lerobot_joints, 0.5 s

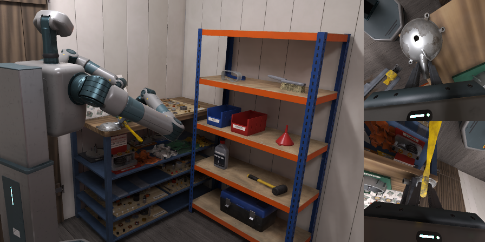R joints 55 25 -56 103 -98 72 -28, 578 53 933, -2 70 -71, -100 -3 0, 21. L joints 102 24 -120 94 -80 64 -152, 632 123 887, 0 0 -100, 60 80 0, 26. Torso joints 709. Base. Camera -822 -1152 1470, 84 47 -28, 50 -86 4
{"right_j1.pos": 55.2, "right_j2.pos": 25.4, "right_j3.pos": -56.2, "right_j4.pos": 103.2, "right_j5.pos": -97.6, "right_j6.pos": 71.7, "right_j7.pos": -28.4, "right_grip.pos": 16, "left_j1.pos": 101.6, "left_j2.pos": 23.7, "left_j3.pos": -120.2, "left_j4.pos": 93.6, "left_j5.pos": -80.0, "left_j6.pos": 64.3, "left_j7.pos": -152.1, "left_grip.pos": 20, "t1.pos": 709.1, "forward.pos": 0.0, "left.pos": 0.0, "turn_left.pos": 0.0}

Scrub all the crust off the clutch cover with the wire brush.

{"right_j1.pos": 55.2, "right_j2.pos": 25.4, "right_j3.pos": -56.2, "right_j4.pos": 103.2, "right_j5.pos": -97.6, "right_j6.pos": 71.7, "right_j7.pos": -28.4, "right_grip.pos": 0, "left_j1.pos": 101.7, "left_j2.pos": 24.0, "left_j3.pos": -120.5, "left_j4.pos": 93.1, "left_j5.pos": -80.1, "left_j6.pos": 64.2, "left_j7.pos": -146.6, "left_grip.pos": 1, "t1.pos": 709.2, "forward.pos": 0.0, "left.pos": 0.0, "turn_left.pos": 0.0}
